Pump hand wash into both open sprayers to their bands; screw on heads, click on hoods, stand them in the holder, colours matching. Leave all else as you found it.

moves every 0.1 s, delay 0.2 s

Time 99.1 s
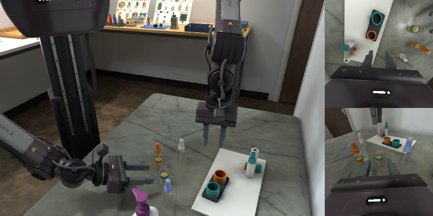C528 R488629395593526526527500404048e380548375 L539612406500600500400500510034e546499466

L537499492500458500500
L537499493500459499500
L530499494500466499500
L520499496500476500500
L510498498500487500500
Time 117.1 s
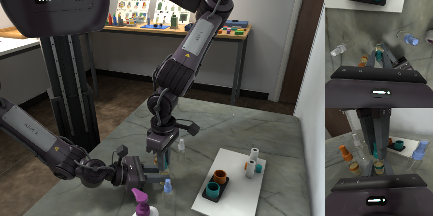C528 R500633399593526526527500404028e390552383 L498625398500600500435500424020e536520451

L498499500499553500500
L499499500499554500500
L499499500499554500500
L499499500500553500500
L498499500500553500500
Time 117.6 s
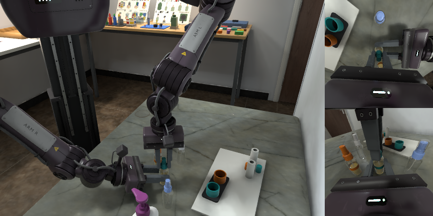C528 R500633398593526526527500404028e390552383 L498625398500600500401500516020e536513446

L498499500500553500500e498485487
L498499500500553500500
L498499500500553501500
L498499500500554501500
L499499501500550500500
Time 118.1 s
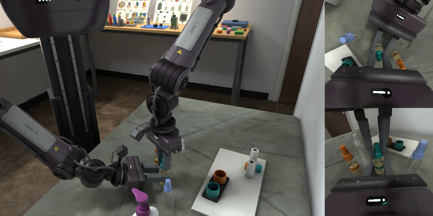C528 R500633398593526526526500404028e390552383 L498625398501600500461500592020e535506439

L499499501500532500500
R499499500499499500490
hold
hold
hold
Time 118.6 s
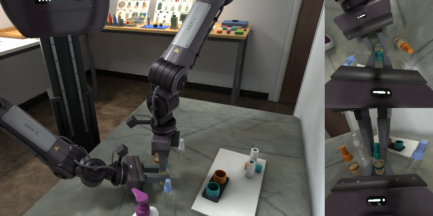C528 R500633398593526525525500403027e390552383 L497625398500600500517500599019e534503437

hold
hold
hold
hold
hold
